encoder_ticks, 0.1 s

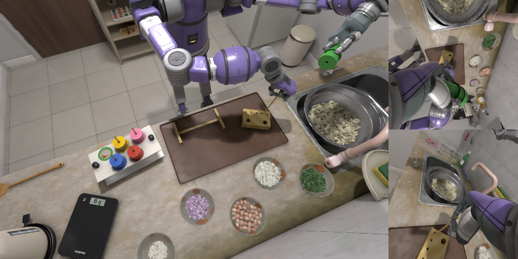R joints 105 -2 -85 76 73 -60 21, 479 216 174, 0 -2 -100, 51 86 -2, 0, tips 18 37 106, 19 52 108, 6 44 65, -10 41 57. L joints 94 63 -39 79 -62 96 -34, 515 289 399, 43 -90 -6, 18 3 98, 32, tips 15 -22 124, 23 -69 125, 6 -69 125, -10 -43 56. Torso joints 494. Base. Camera 814 -256 855, -42 13 -90, 34 94 -2
3239,2025,1076,2915,2880,1362,2292,0,18,37,106,19,52,108,6,44,65,-10,41,57,3121,2767,1599,2941,1346,3144,1659,32,15,-22,124,23,-69,125,6,-69,125,-10,-43,56,494,0,0,2048

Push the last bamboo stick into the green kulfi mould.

3254,2058,1101,2932,2926,1338,2353,0,19,43,103,20,47,105,6,45,63,-10,41,56,3118,2767,1597,2941,1346,3142,1658,17,19,-62,107,21,-47,117,6,-49,116,-10,-42,56,495,0,0,2048
